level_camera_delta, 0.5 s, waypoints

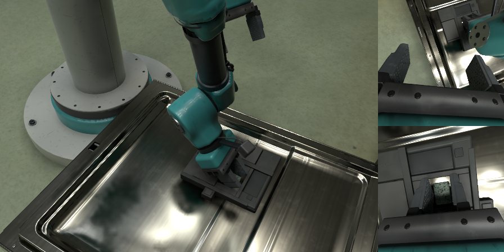R 101 658 444, 54 79 -30, -50 0 -87, 30. L 109 437 654, 34 78 -53, -84 0 -54, 94. Camera 681, -1 74 67, 100 1 0

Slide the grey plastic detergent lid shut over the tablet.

R498480502500500500500
